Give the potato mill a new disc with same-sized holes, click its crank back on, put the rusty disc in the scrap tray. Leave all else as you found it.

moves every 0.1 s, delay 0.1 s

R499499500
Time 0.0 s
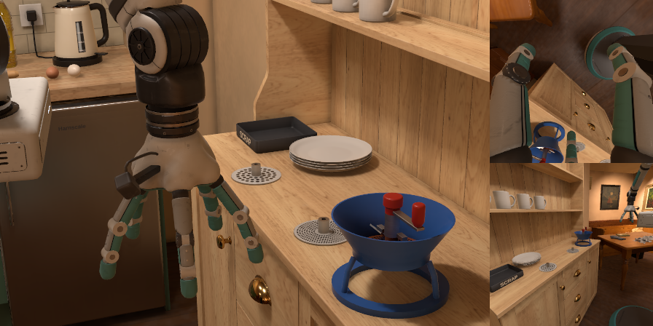C520 R478608462500600500482500598158t500410647i585472647m553573647r447573647l415472647e421477512

B501503500
B504511500
B508523500
B513534500
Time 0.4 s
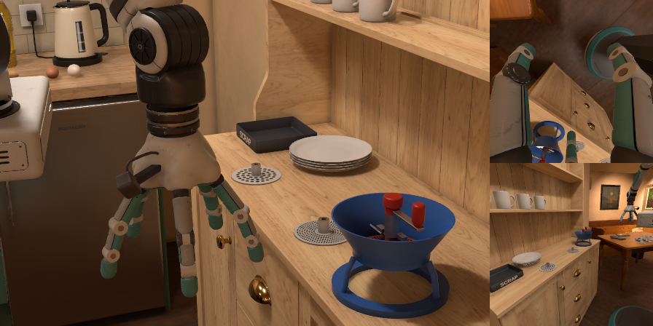C520 R478608464500600500482500598158t500410647i585472647m553573647r447573647l415472647e421477514

B516544500
B519551501
B521557501
R500500500 B522560501
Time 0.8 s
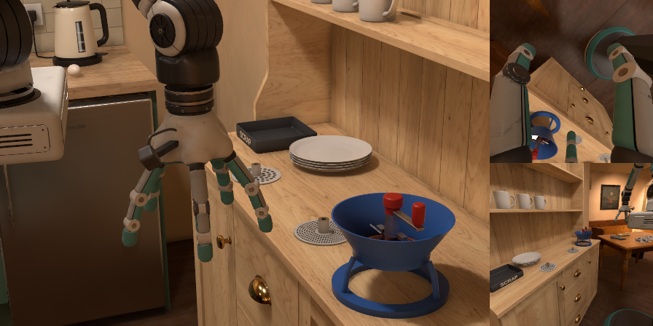C520 R482608486500600500482500598158t500410647i585472647m553573647r447573647l415472647e424477533

B522561500
B522560500
B521558500
B519553501
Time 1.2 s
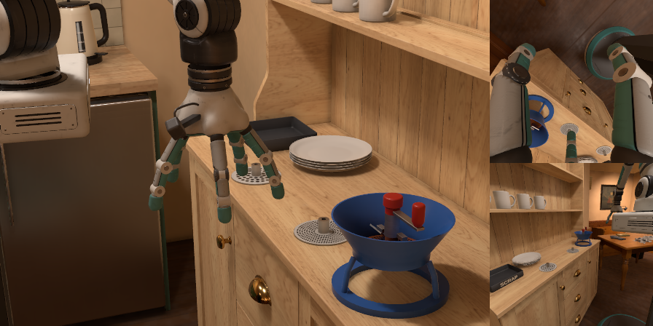C520 R487608514500600500482500598158t500410647i585472647m553573647r447573647l415472647e429477560

B517546501
B514537500
B510527500
B506516500
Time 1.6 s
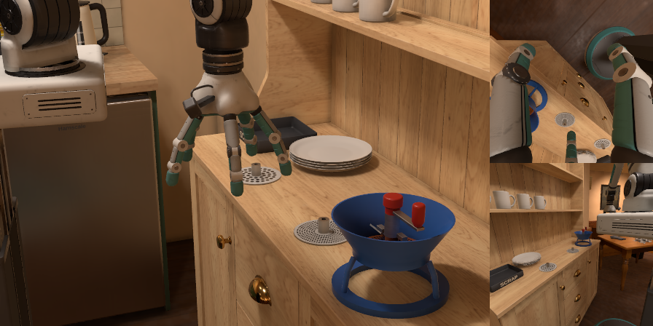C520 R490608534500600500482500598158t500410647i585472647m553573647r447573647l415472647e433477582

hold
hold
hold
hold
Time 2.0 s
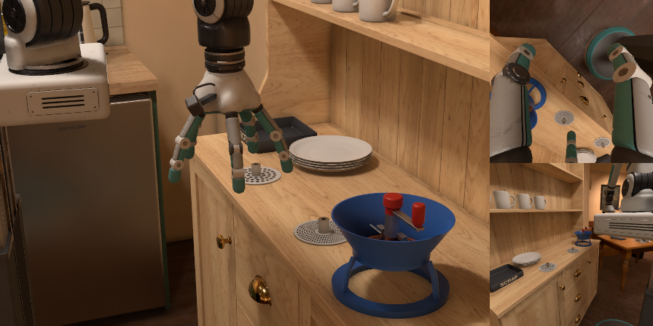C520 R491608536500600500482500598158t500410647i585472647m553573647r447573647l415472647e434477586

hold
R506499503500501500500t500501500i499500500l501500500
R515498504500502500500t500504500i496501500m498497500r502497500l504501500
R530497506500505500500t500507500i493502500m496494500r504494500l507502500
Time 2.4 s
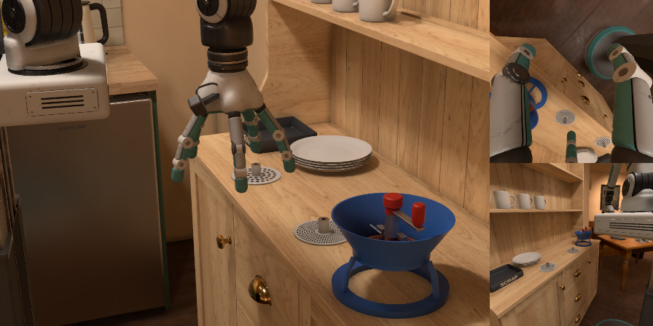C520 R493608536500600500483500599158t500411647i585472647m553573647r447573647l415472647e434478586

R543497508500508500500t500509500i491503500m494492500r506492500l509503500
R552497511500510500500t500510500i490503500m494491500r506491500l509503500
R557496512500512499500t500509500i490503500m494491500r506491500l510503500
R558496512500514499500t500506500i490503500m494491500r506491500l510504500
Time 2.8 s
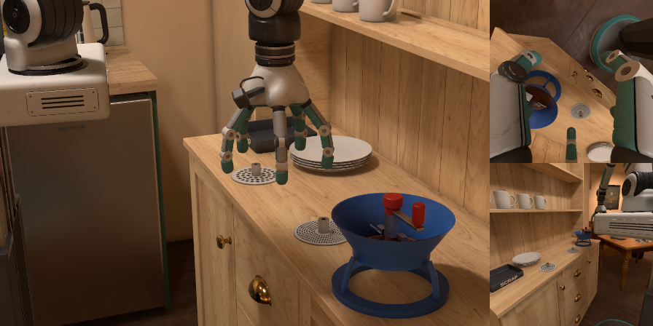C520 R512606539499600500495500600139t500423647i573476647m546562647r454562647l426476647e443482585

R557496512500514499500t500505500i490504500m493491500r507491500l510504500
R556497512500513499500t500505500i490504500m493491500r507491500l510504500
R556499512500513499500t500507500i490504500m493491500r507491500l510503500
R552503511500511499500t500508500i489503500m494491500r506491500l511503500
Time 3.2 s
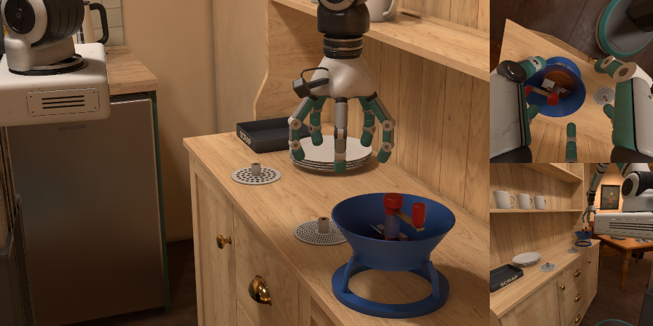C520 R538605543500600500516500599116t500430647i561480647m538552647r462552647l438480647e457491584

R546507510500508499500t500508500i489503500m493491500r507491500l511503500
R532508508500505499500t500509500i489503500m493491500r507491500l511503500
R519506505500503499500t500509500i489504500m493491500r507491500l511504500
R507503502t500509500i489504500m493491500r507491500l511504500
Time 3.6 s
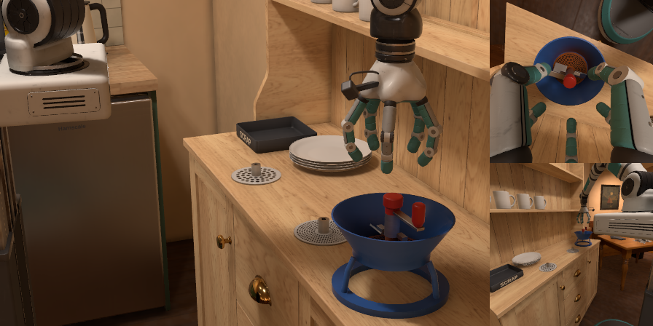C520 R556609547500600500527500596091t500441647i549484647m530541647r470541647l451484647e470502583

R501500500t500509500i489504500m493490500r507490500l511504500
Rt500510500i489504500m493490500r507490500l511504500
Rt500510500i494502500m497495500r503495500l506502500
Rt500511499i495501499m497496499r503496499l505501499
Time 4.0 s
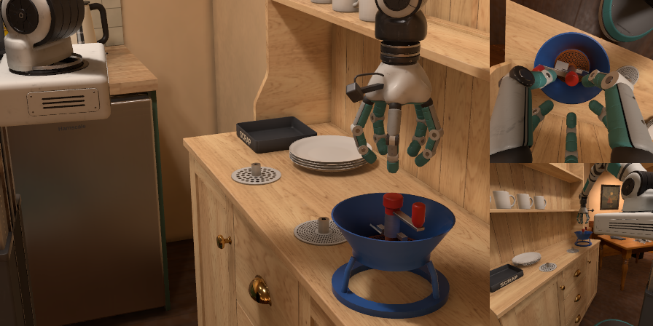C520 R557609547500600500527500596065t500452647i536489647m522530647r478530647l464489647e471504583

Rt500511499
R498498500t500506500
R497498500t500505500
Rt500502499i495502499m497496499r503496499l505502499
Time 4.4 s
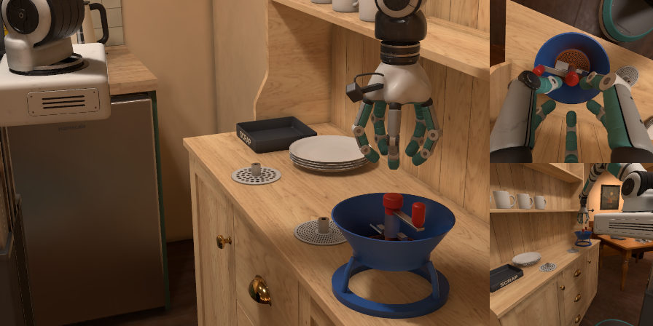C520 R557609547500600500527500596054t500464647i533489646m520528646r480528646l467489646e471504583

Rt500509497i486505495m491488495r509488495l515505495
Rt500502500i499501500m499499500r501499500l501501500
Rt500499501i505499501m503504501r497504501l496499501
R499503500t500498502i503499503m502503503r498503503l497499503
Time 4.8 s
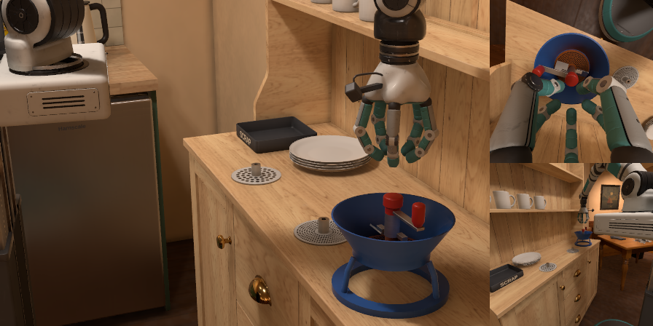C520 R557609547500600500527500596041t500469645i526492645m516522645r484522645l474492645e471504583

R498509500t500503501i498500502m499498502r501498502l502500502
R498517500500500501500i497501501m498497501r502497501
R499525501t500505500i495502500m497495500r503496500l505502500
R500528501t500505500i494502500m496495500r504495500l506502500
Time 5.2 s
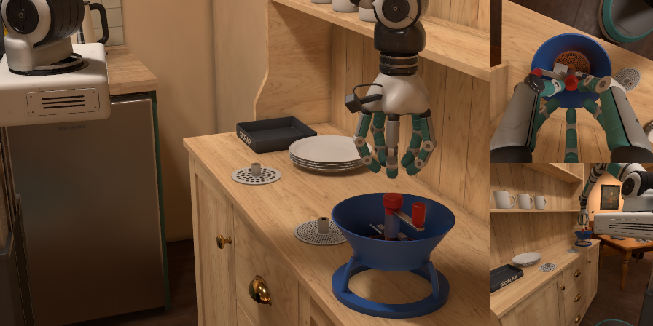C520 R557615546499600500527500596041t500470647i527491647m516523647r484523647l473491647e472506582

R499528500t500505500m496495500l506502500
R498524500t500505500i494502500m496495500r503495500l506502500
R498519500t500505499i494502499m496495499r504495499l506502499
R498512501t500505499i494502499m498497499r504495499l506502499
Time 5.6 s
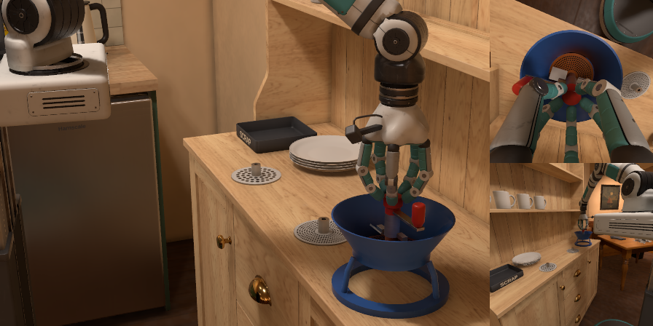C520 R557626547499600500527500596028t500477647i521493647m513518647r487518647l479493647e476511581

Rt500501500i498501499r501498499l502501499
Rt500507496i487504493m492488493r507490493l513504493
Rt500515492i476508486m486480486r514481486l524508486
Rt500521488i470510479m482474479r518475480l530510479
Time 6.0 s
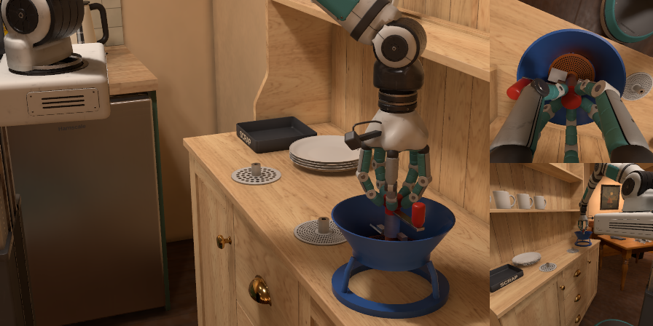C520 R557628547500600500527500596025t500478646i520494647m512517647r488516646l480494647e476512581

hold
Rr517477481
Rt500519489i470509480
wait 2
R498494500
R498486500
R498481500
R498480500
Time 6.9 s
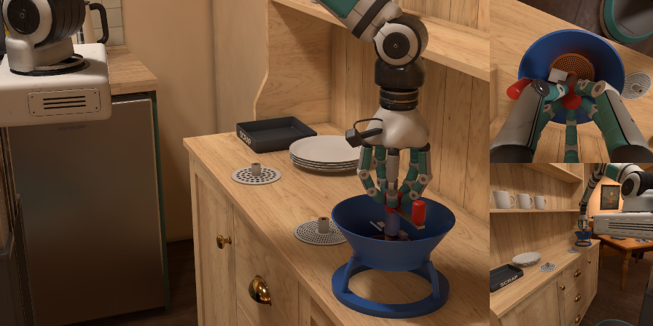C520 R557625546499600500527500596024t500479646i520494647m511516646r489516646l481494647e476512581

R499489500
hold
R499498501
hold
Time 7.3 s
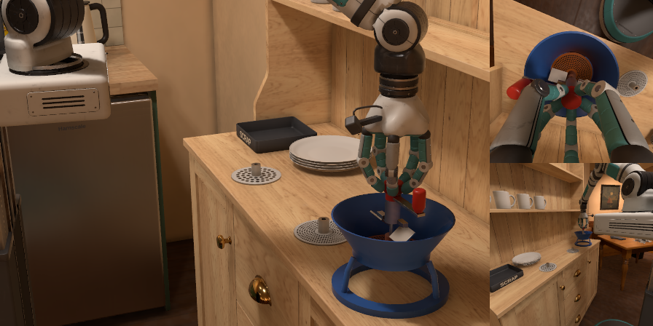C520 R557622546500600500527500596024t500479646i520494647m511516646r489516646l481494647e475510581

R499497501
R499490500
R498482501
R495476505500499499500
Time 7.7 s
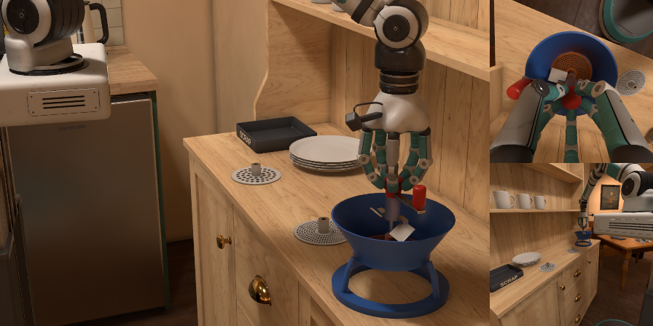C520 R557619546499600500527500596024t500479646i520494647m511516646r489516646l481494647e474509581

R491473512501498499500
R485471525501497499500
R478474537500497499500
R473481548500496499500
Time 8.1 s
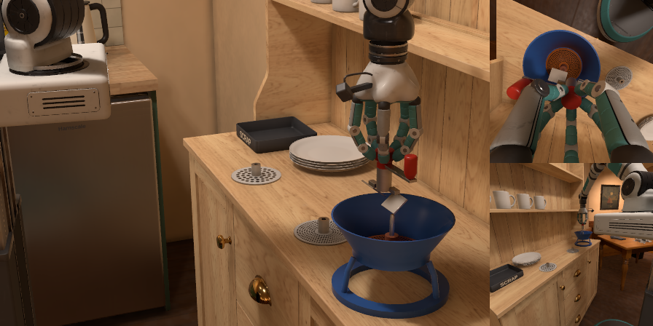C520 R553608554501600501524499597024t500479646i520494647m511516646r489515646l481494647e469500585

R471490553501496499500
R472499556501496499500
R473505556501496499500m484475481r517478482l529508480
R474511556501496499500
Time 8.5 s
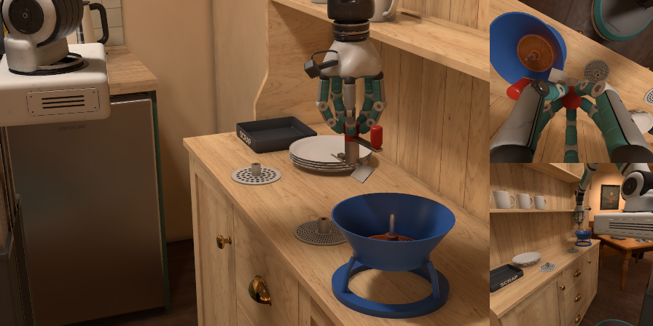C520 R542606578503600501518498598024t500479646i520494647m511516646r489515646l481494647e458488596

R475516555502496499500
R477520555502496499500
R478522553501496499500
R479524553501496499500
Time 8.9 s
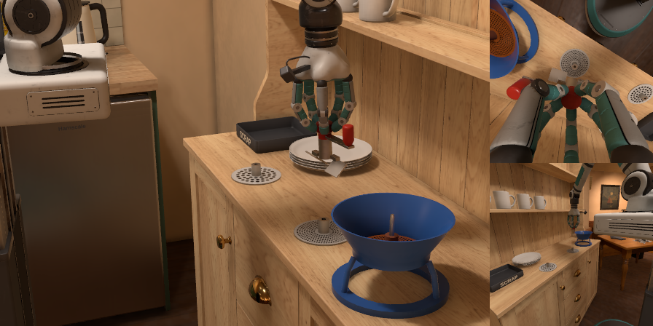C520 R533614602505600503512497599024t500479646i520494647m511516646r489516646l481494647e454483605

R479526553501496499500
R480527552501496498500
R481527552502496498500
R480526552502496499500t500520488i469508479
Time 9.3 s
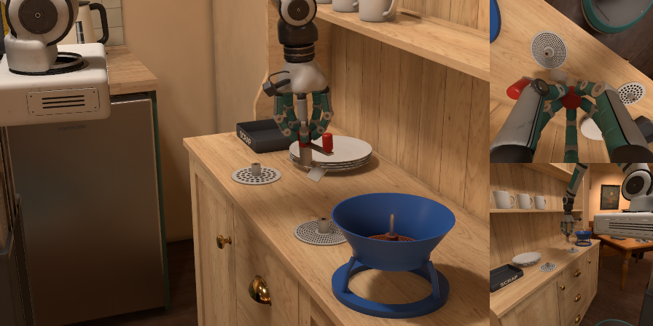C520 R525625626507600504506496600024t500479646i520494647m511516646r489516646l481494647e456485615

R480525552501496499500
R480524552501496498500
R479523552502497498500
R479521550502497499500
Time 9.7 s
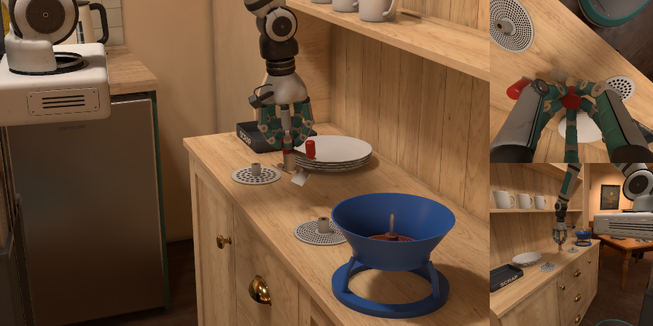C520 R518637650508600505500495600024t500479646i520494647m511516646r489516646l481494647e459489626

R481518546501496499500
R487512534501497499500
R491507520
R496503508
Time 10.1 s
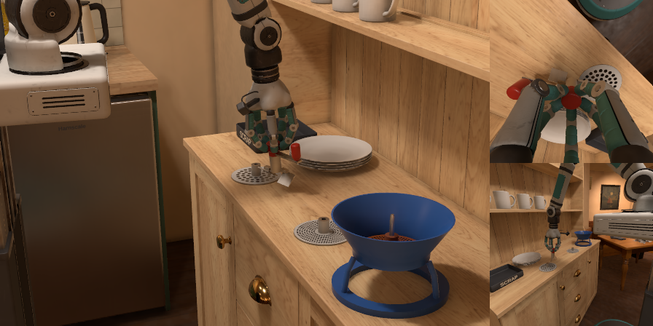C520 R512644668510599506496494600024t500479646i520494647m511516646r489516646l481494647e460494638

hold
hold
hold
hold
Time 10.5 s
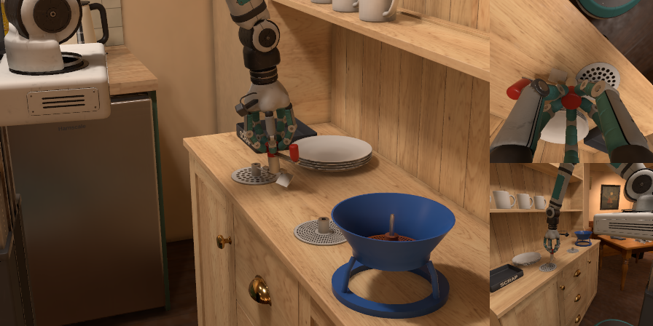C520 R511645669509599507496493600024t500479646i520494647m511516646r489516646l481494647e461495640

hold
R500498498
R500498497
hold
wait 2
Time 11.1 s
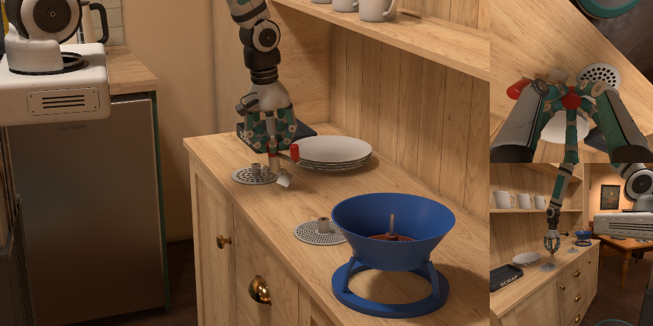C520 R512645669509599507496493600024t500479646i520494647m511516646r489516646l481494647e461494640

R500499496
R500499493
R500498492
R500498493
R500499495499499500500m485474481r517478483l530508480
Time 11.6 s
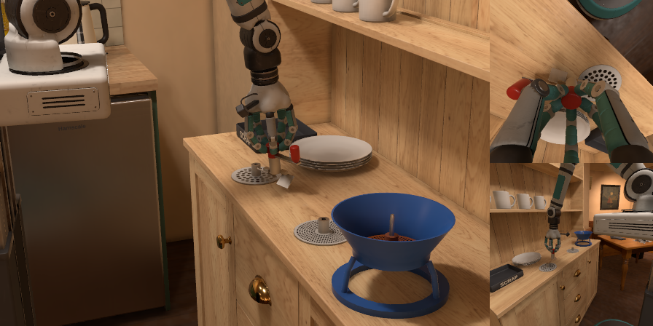C520 R512645667509599507496493600024t500479646i520494647m511516646r489516646l481494647e461494639

hold
R499499499500500500500
hold
hold
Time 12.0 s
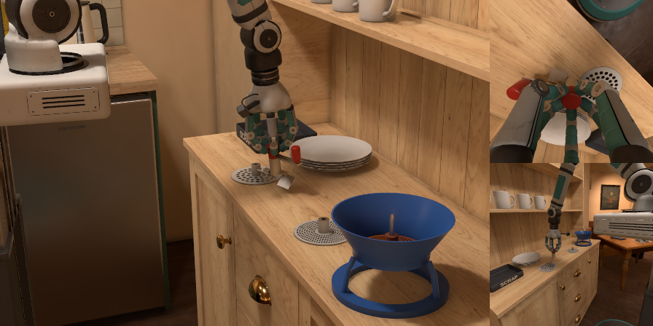C520 R512645666509599506495494600024t500479646i520494647m512516647r489515646l481494647e461494638

hold
R500501499
R500503499500501501500
R500504499
R500504499
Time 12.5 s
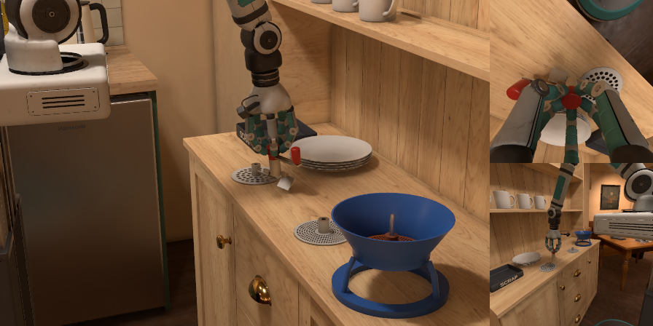C520 R512646666509599506496494600024t500479646i520494647m512516647r489515646l481494647e462495639

R499503498
hold
R499499498
hold
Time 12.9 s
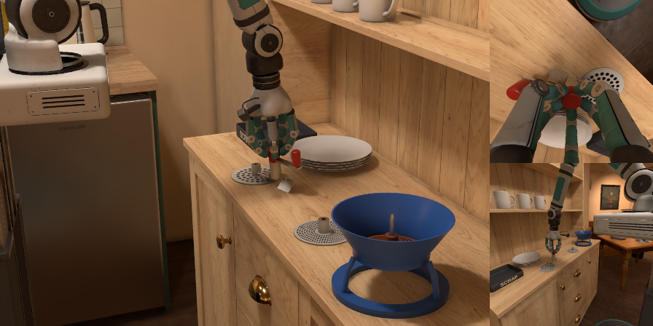C520 R512647666508599506496494600024t500479646i520494647m512516647r489516646l481494647e463496639

R499499499
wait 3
R499500498t500512494i482505490m491485491r509488492l518505490
Rt500501499i498501499m499498499r501499499l502501499
Rt500499500i501500500m500501500r500501500l499500500
hold
